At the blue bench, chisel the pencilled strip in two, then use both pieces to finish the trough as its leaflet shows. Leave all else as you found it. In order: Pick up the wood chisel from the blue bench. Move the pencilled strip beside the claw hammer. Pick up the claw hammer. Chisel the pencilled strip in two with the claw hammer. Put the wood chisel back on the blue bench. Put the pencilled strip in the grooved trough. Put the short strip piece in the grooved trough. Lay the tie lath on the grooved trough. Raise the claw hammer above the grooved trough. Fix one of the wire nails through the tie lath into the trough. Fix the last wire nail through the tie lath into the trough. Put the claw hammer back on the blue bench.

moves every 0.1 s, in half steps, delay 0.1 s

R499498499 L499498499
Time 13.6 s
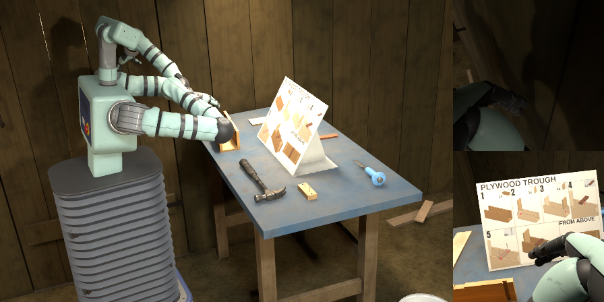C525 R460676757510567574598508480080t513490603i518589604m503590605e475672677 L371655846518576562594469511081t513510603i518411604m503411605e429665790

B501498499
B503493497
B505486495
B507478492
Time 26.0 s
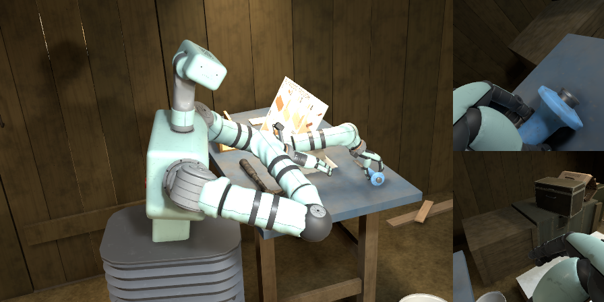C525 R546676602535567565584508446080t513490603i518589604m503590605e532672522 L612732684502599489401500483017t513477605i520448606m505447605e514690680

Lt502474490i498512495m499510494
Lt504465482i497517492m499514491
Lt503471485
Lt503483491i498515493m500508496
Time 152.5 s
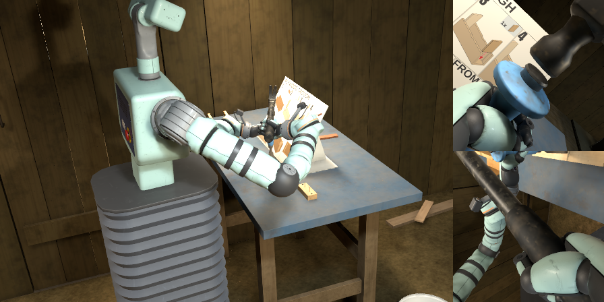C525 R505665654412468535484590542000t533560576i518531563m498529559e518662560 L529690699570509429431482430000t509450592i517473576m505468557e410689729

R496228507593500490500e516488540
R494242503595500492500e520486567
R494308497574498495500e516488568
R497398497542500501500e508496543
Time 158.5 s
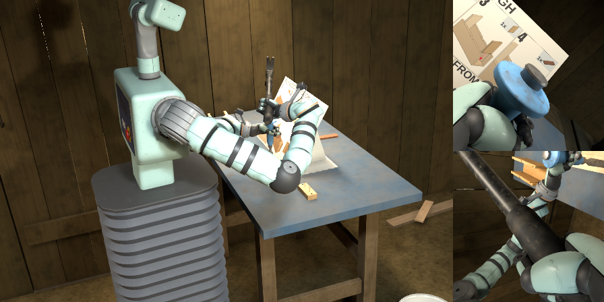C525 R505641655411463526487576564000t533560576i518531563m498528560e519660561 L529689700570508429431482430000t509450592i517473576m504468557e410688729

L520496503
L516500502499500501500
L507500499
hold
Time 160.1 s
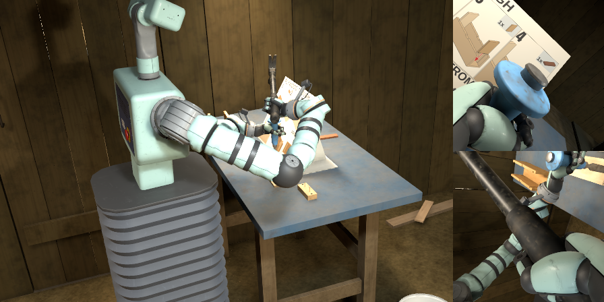C525 R509641655409467523489575565000t533560576i519531563m498528560e521657564 L533690700571509430432482429000t509450592i517473576m505468557e414689729

hold
R496422501533500496500
R497348503558500497500
R496320501568500495500
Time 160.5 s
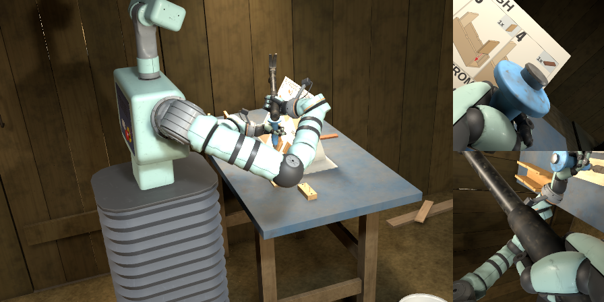C525 R509635655408465521489570570000t534560576i519532563m498528560e522657565 L533690700570509430432482429000t509450592i517473576m505468557e414689729

R494358500555500497500
R497538500493500501500
R500730497426502505500
R500816492394502505500
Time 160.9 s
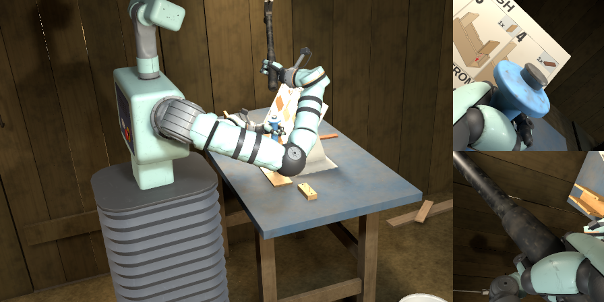C525 R509616656408464512490552585000t532559576i518531563m498529559e523655570 L533690701570509430432482429000t509450592i517473576m505468557e414689729

R499784490402500503500
R496550496483498494500
R496312504564500491500
R494228506592500491500e515484530
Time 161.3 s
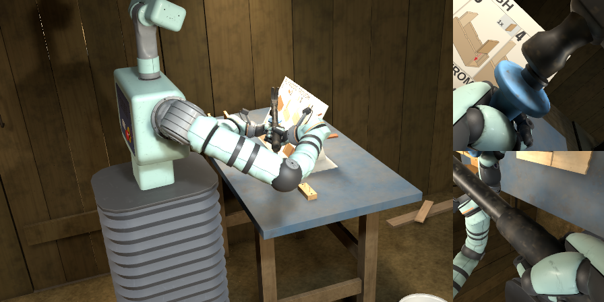C525 R510662655410470530487587547000t533560576i518531563m498529559e520659563 L533690700570509430432482429000t509450592i517473576m505468557e414689729

R494240503595500492500e518486558
R496310499575498497500e515488561
R500400500542500501500e507494538
R503578500479502504500e488520476
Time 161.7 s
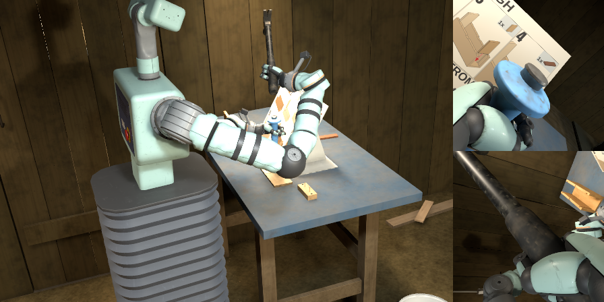C525 R509610655407464509490547588000t533560576i518531563m498529559e524654572 L533690701571509430432482429000t509450592i517473576m505468557e414689729

R500744497421502504500e474534430
R499818493392502504500e477528444
R497782491401500501500e489514486
R496550496485498496500e501498499
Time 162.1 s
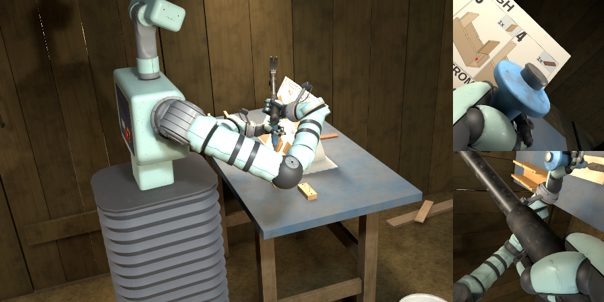C525 R509652656410467527488581557000t533560576i518531563m498528560e520659563 L533690700571509430432482429000t509450592i517473576m505468557e414689729

R496314504565500492500e508488506
R494228506592500491500e517482529
R496240501595500492500e519480557
R496308499574498495500e515486561
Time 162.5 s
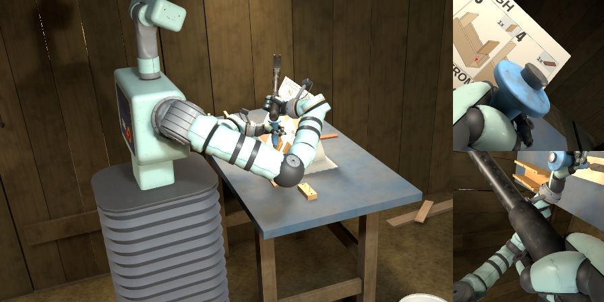C525 R509632656409465520489569572000t533560576i519532563m498529560e522656565 L533690701570509430432482429000t509450592i517473576m505468557e414689729

R499396499541500499500e506494541
R501578499480502503500e488522476
R500744497421502504500e474534430
R500818492394502505500e477526444
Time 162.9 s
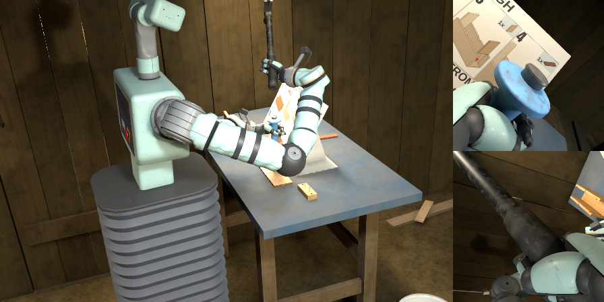C525 R509616656408464512491552585000t532559576i518531563m498529559e523655570 L533690701570509430432482429000t509450592i517473576m505468557e414689729

R499782490404500501500e489514486
R496550496483498494500e501498499
R494312506564500491500e510486504
R496226507592500491500e517480531
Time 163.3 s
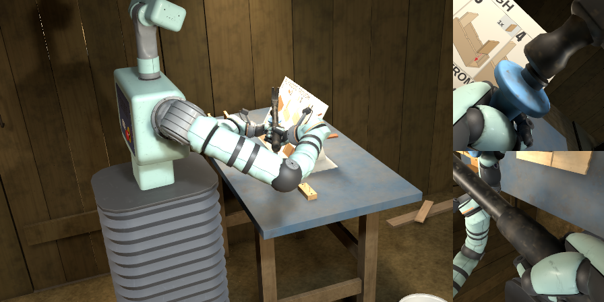C525 R510662655410470530487587547000t533560576i518531562m498529559e520659563 L533690700570509430432482429000t509450592i517473576m505468557e414689729

R496240501593500493500e519482557
R496310499575498497500e515486561
R499398499544500499500e507494538
R501576499480502503500e488520476
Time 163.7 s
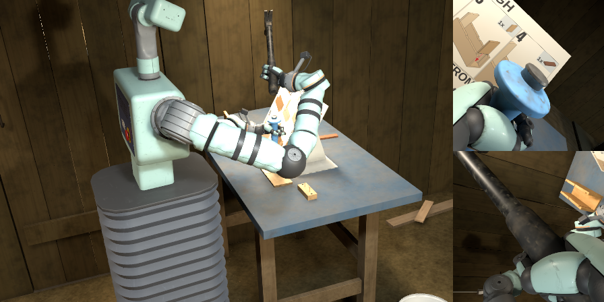C525 R509611655407463509490548587000t533560576i518532562m498529559e524654572 L533690701571509430432482429000t509450592i517473576m505468557e414689729

R500744497421502504500e474536433
R499818493392500504500e478528446
R497782491402500503500e489514486
R496550496485500496500e500498497
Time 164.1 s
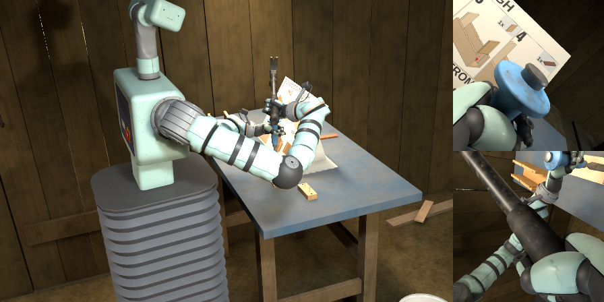C525 R509652656409467527487582556000t533559576i519531563m498528560e520659563 L533690700571509430432482429000t509450592i517473576m505468557e414689729

R496314504564500491500e508486506
R494228506592500491500e517480531
R496240501595500492500e519480557
R496308499574498495500e515486561
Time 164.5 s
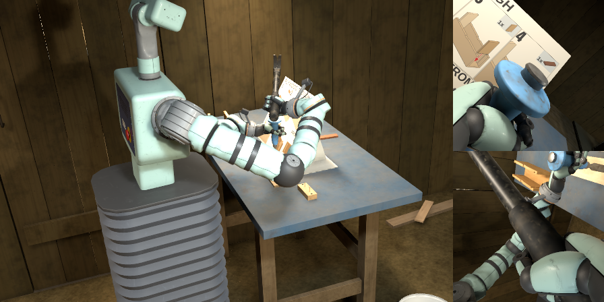C525 R509632656409465520489569572000t533560576i519532562m498529560e522656566 L533690701570509430432482429000t509450592i517473576m505468557e414689729

R499398499542500501500e508494540
R503578500480502503500e488520476
R500744497421502504500e474534433
R499818493392502504500e477528444
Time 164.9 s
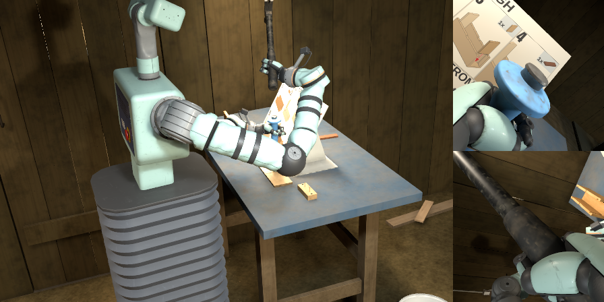C525 R509616656408463512490552585000t532559576i518531562m498529559e523655570 L533690701570509430432482429000t509450592i517473576m505468557e414689729

R499782490404500501500e490514487
R496550496485498496500e501498499
R494314506564500491500e508486506
R494228506592500491500e518480530
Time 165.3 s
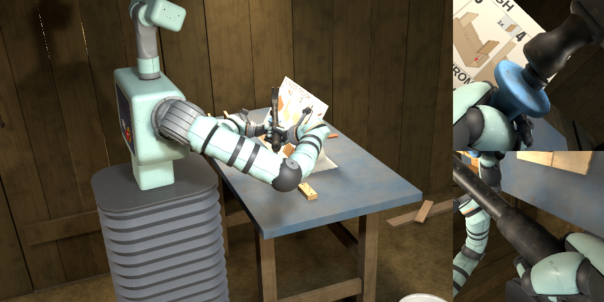C525 R510662655410470530487587547000t533560576i518531562m498529559e520659563 L533690700570509430432482429000t509450592i517473576m505468557e414689729

R496240501593500493500e519480557
R496308499574498495500e515488561
R500396497542500501500e506494541
R501578499480502503500e488522476
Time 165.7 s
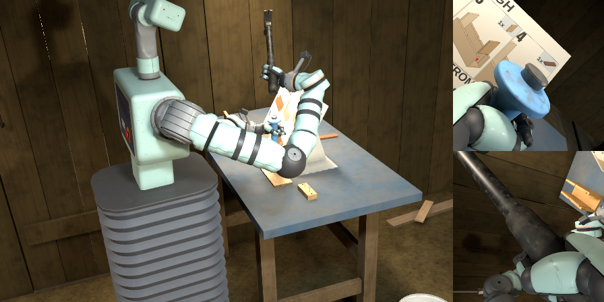C525 R509610655407464509490548587000t533560576i518532562m498529559e524653572 L533690701570509430432482429000t509450592i517473576m505468557e414689729

R500744497421502504500e476534432
R500818492394500505500e477528444
R499782490404500501500e490512487
R494550497483500494500e500498497
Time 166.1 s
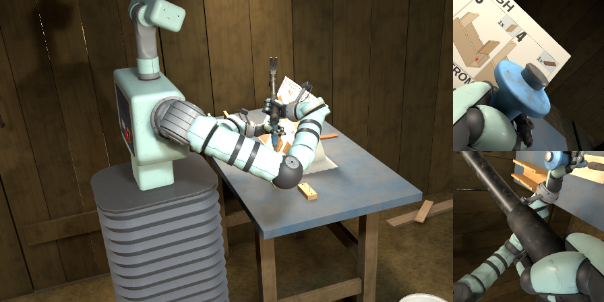C525 R509652656410467527487581557000t533559576i519531563m498528560e520659563 L533690700571509430432482429000t509450592i517473576m505468557e414689729

R493332504558500491500e508488503
R494334503557498492500e508488509
R497430497e501498507
Re497504503
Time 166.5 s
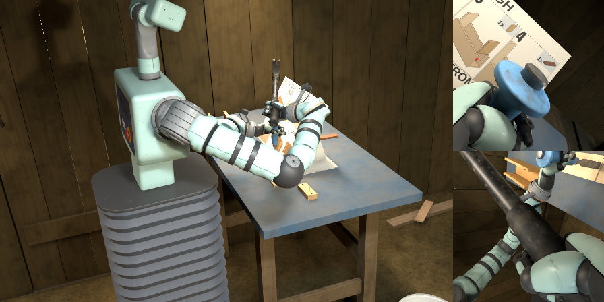C525 R509642656409467524489576564000t533560576i518531562m498529559e521657564 L533690701570509430432482429000t509450592i517473576m505468557e414689729

Ri500498491
R499482499511502497500
R496422501530504493500t497505496
R494356503551506489500
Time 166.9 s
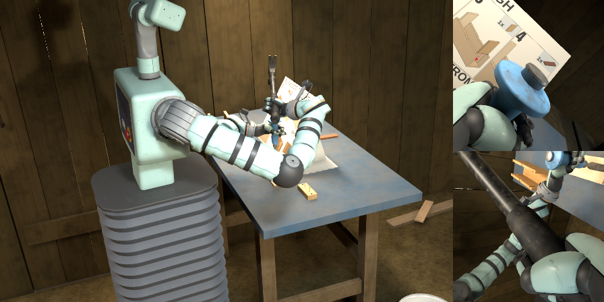C525 R509640655409466523489575565000t533560576i519532563m498529559e521657564 L533690701570509430432482429000t509450592i517473576m505468557e414689729

R491328503561506488500
R493360501551506489500
R496540499492504494500
R499732499426502502500
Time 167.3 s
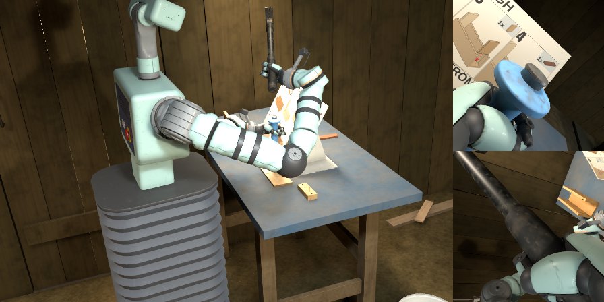C525 R508610656407467516497550587000t533559576i518531563m498528559e525652570 L533690701571509430432482429000t509450592i517473576m505468557e414689729

R500818494394500505500
R499784490401500501500
R496550496483500494500
R496314504564500491500e507488499
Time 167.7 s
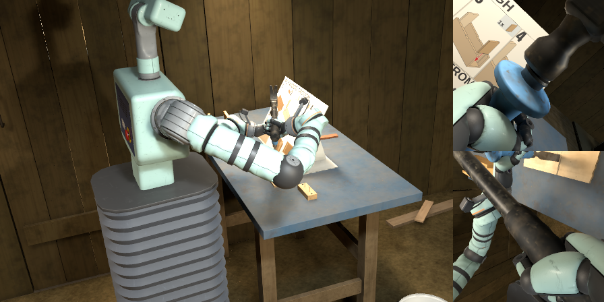C525 R509667655408479534493592538000t532559576i518530563m498529559e521657562 L533690701571509430432482429000t509450592i517473576m505468557e414689729

R496230504592500491500e514484523
R494240500593500493500e516486548
R497308497572498497500e513490554
R500396497542500501500e505498537
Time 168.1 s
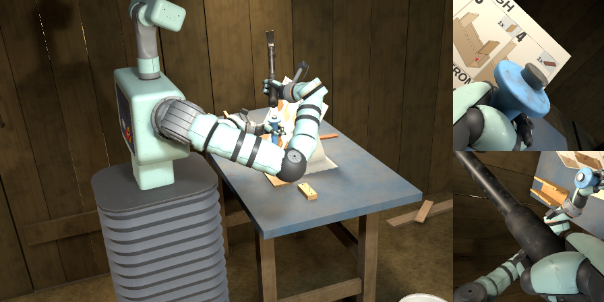C525 R508620656407470520498561579000t533559576i519531562m498528559e524653566 L533690701570509430432482429000t509450592i517473576m505468557e414689729

R501576499480502503500e488520479
R500744497422502503500e477528439
R499818493394500505500e482522456
R497780491402500503500e494512497
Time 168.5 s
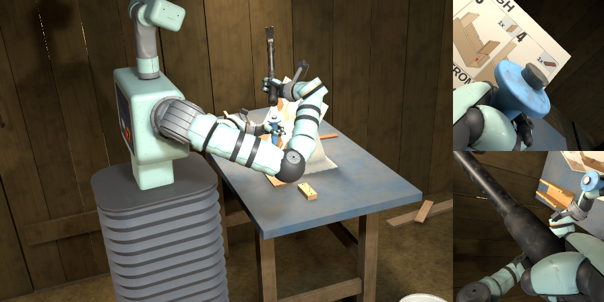C525 R509634656407471525497571570000t533559576i518531563m498528559e522655563 L533690701570509430432482429000t509450592i517473576m505468557e414689729

R494550497483500494500e501500501
R496314504564500491500e506486500
R496228504592500491500e514480520
R496240501595500492500e516484548
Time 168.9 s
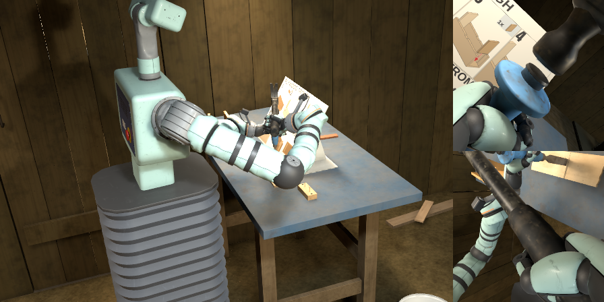C525 R509649656408475530495583555000t534559576i519532563m498528560e522656562 L533690701570509430432482429000t509450592i517473576m505468557e414689729

R497308497574500495500e513492554
R500396497542500501500e507498535
R501576499480500503500e488520479
R500744497421502504500e477528442
